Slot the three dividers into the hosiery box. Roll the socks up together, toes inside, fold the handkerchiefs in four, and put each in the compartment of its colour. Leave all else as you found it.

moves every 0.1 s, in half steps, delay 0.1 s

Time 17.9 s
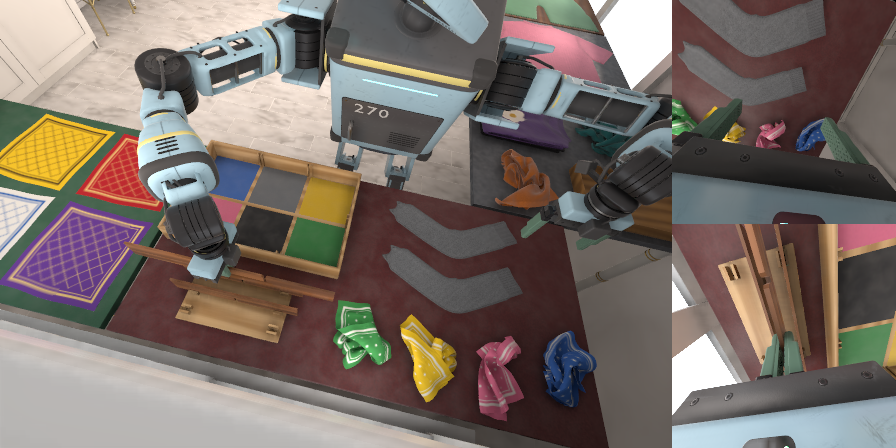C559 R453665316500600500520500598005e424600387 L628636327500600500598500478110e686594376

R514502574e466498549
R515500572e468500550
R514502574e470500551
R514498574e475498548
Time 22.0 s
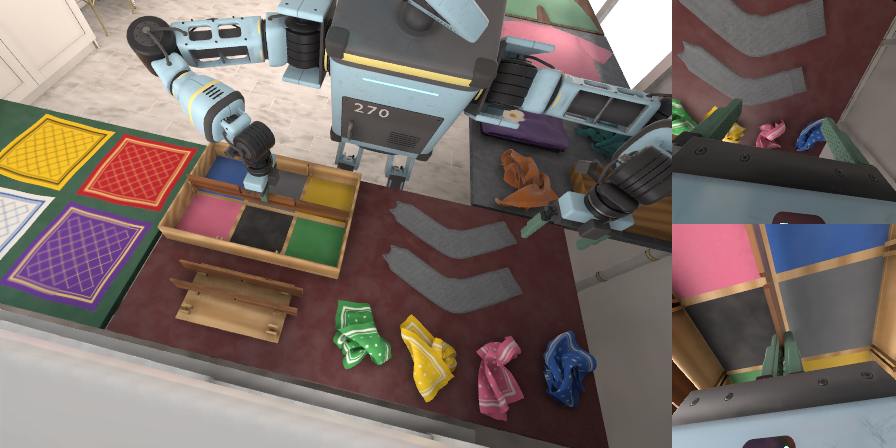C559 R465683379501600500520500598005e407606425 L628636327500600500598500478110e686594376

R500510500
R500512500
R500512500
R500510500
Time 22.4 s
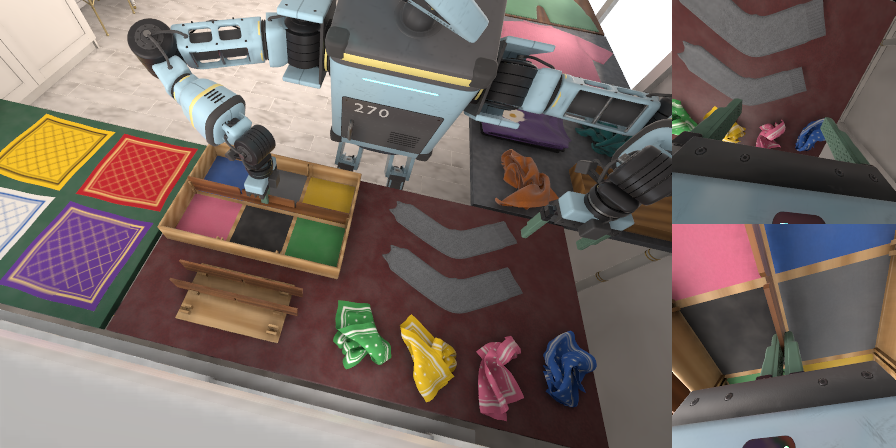C559 R465686379501600500520500598005e407607424 L628636327500600500598500478110e686594376

R500510500
R500510500
R500512500
R500512500
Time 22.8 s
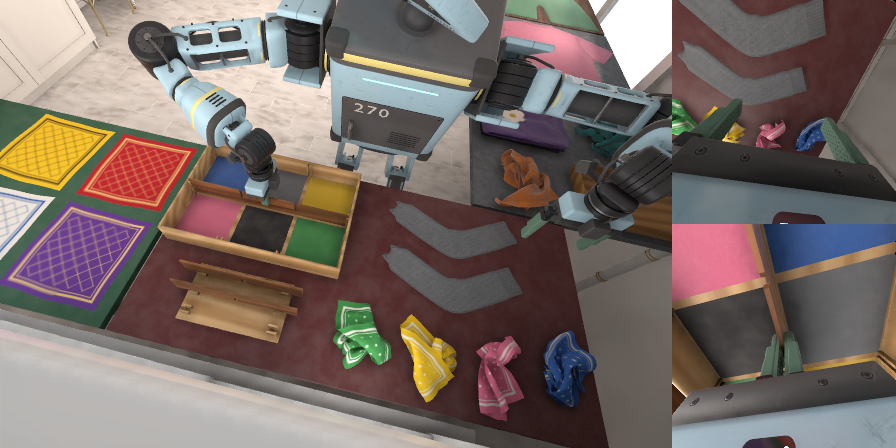C559 R465689379501600500520500598005e407609424 L628636327500600500598500478110e686594376

R500510500
R500510500
R500500500
hold
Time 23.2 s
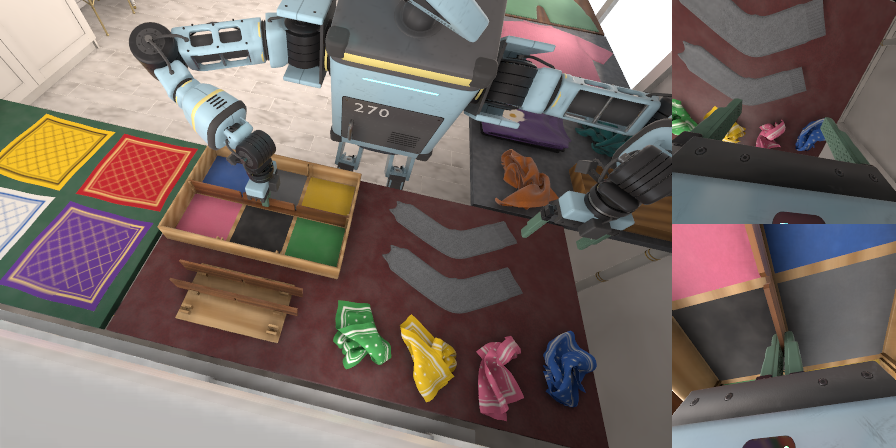C559 R465690379501600500520500598005e407609424 L628636327500600500598500478110e686594376

hold
hold
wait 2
R500500500500500500524
hold
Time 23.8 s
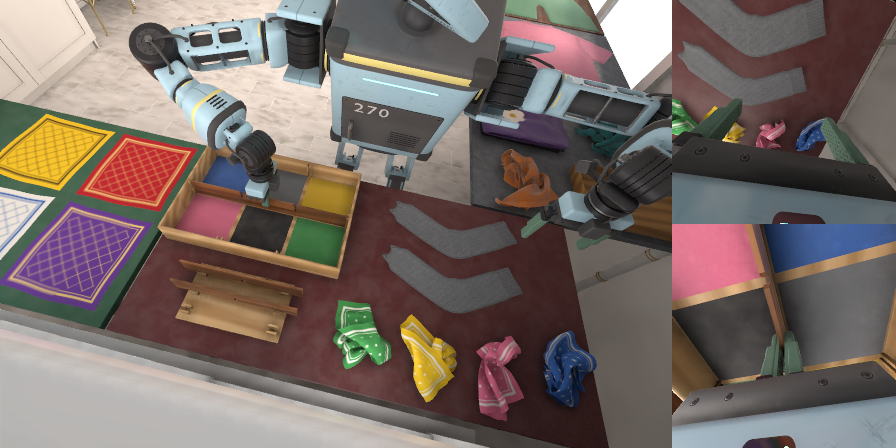C559 R465690379501600500520500598005e407609424 L628636327500600500598500478110e686594376

hold
hold
hold
hold
R500482500
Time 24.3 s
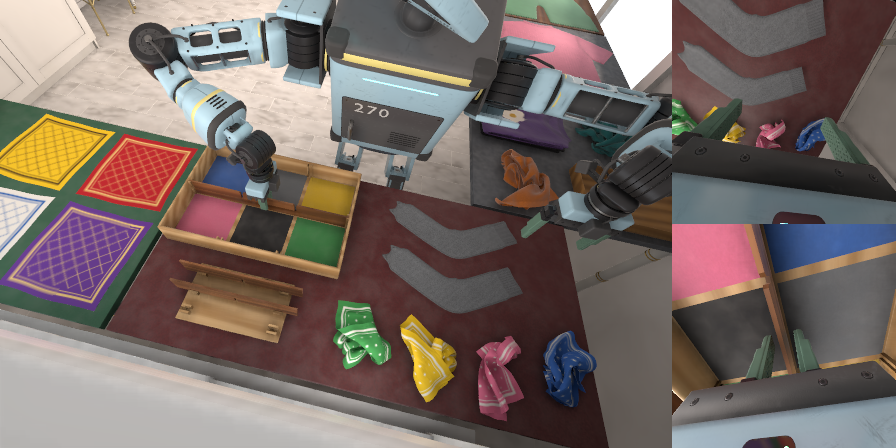C559 R465690379501600500520500598029e407609424 L628636327500600500598500478110e686594376

R500462500
R501440498
R499428491
R492442465
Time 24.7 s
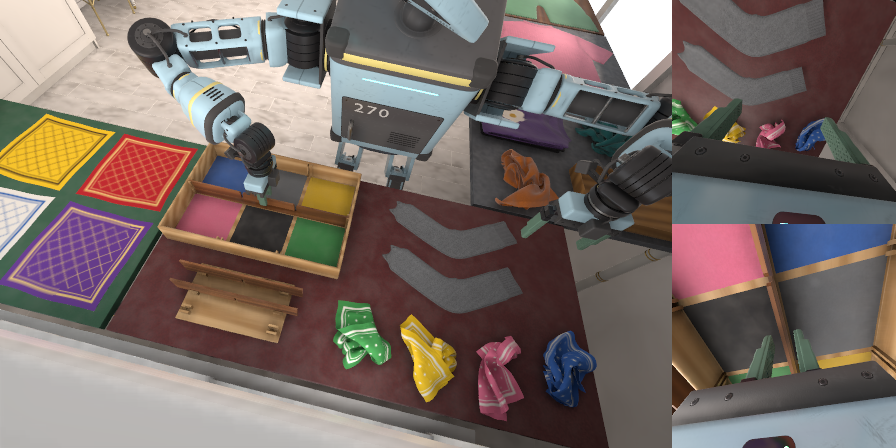C559 R465682378501600500520500598029e406607426 L628636327500600500598500478110e686594376

R484466440
R478484423e512484453
R478494419
R478498419
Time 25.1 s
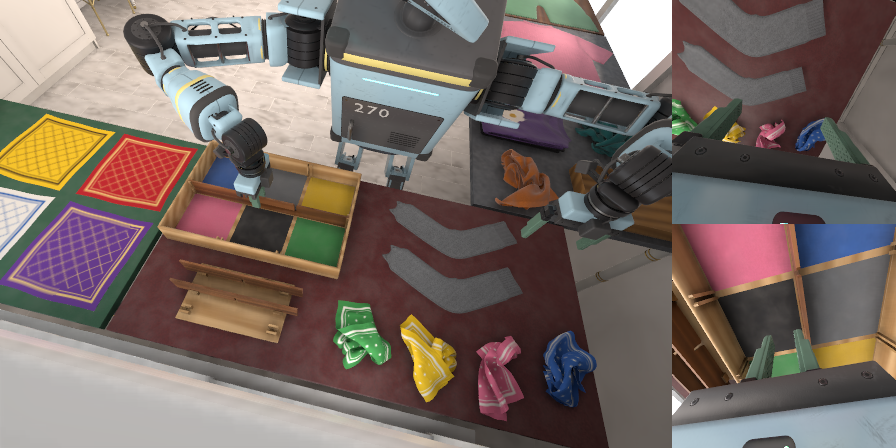C559 R462673367500600500520500598029e408603420 L628636327500600500598500478110e686594376

R477500420
R479498421
R479498421
R478498419e521494450
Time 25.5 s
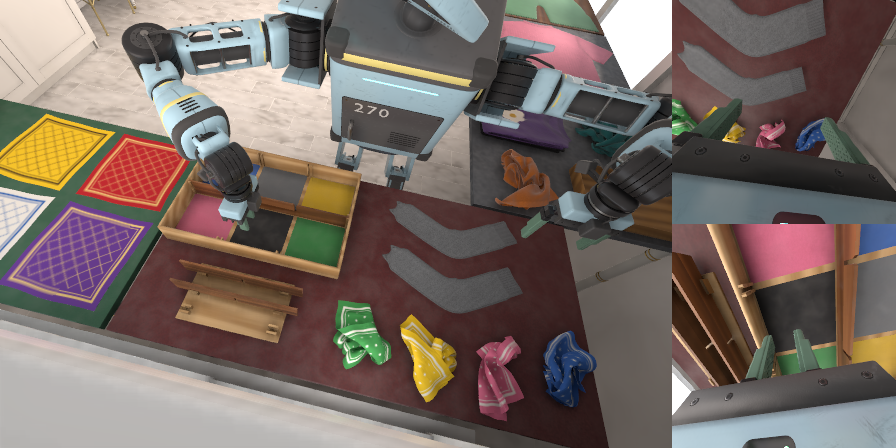C559 R457673349500600500520500598029e411603410 L628636327500600500598500478110e686594376

R478500419e527494446
R479498421
R479498421
R479502421
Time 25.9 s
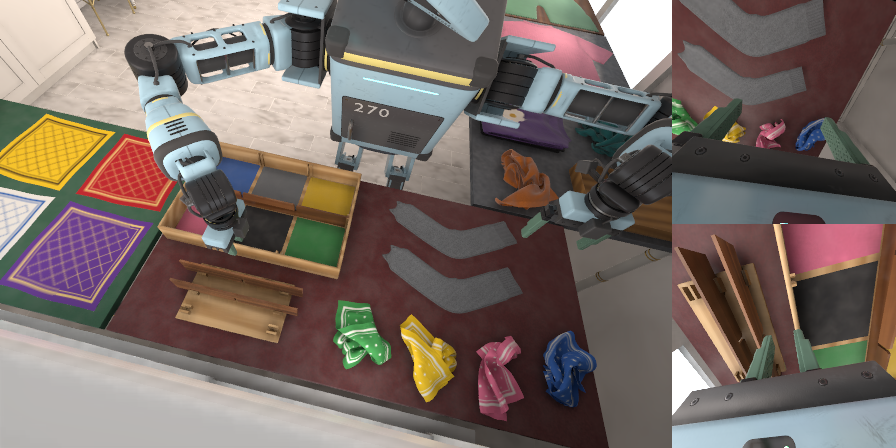C559 R453672331500600500520500598029e417602398 L628635327500600500598500478110e686594376

R479500421
R478506423
R480514430e543508448
R487526454
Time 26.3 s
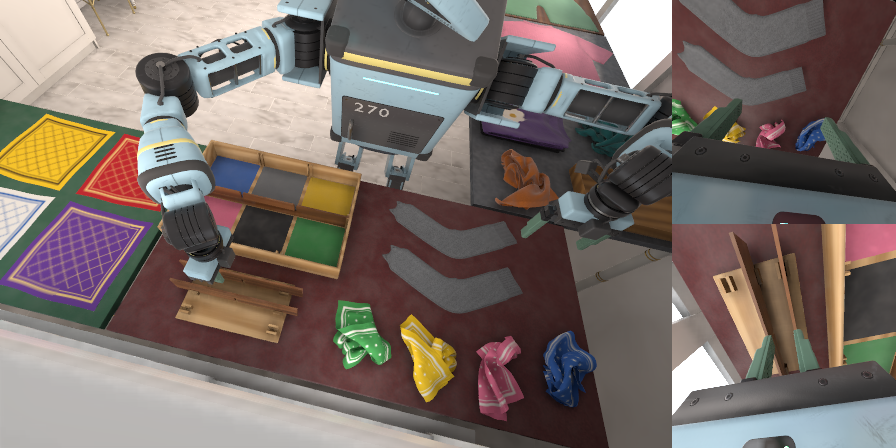C559 R448673314500600500520500598029e425604387 L628636327500600500598500478110e686594376

R494534483
R496524499
hold
hold
